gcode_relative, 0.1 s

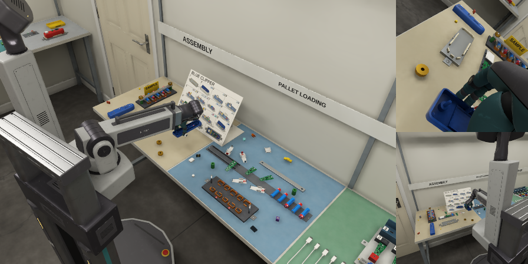R 527 -51 922, -2 -1 -100, 21 98 -1, 43, tips 15 18 122, 24 77 123, 6 77 123, -8 28 65, -17 31 57. Base. Camera -511 -937 2065, 61 45 -65, 59 -81 -1

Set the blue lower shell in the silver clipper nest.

G91 G1 X12.6 Y23.5 Z6.9 A-0.3 B0.3 C-4.3 S28.5
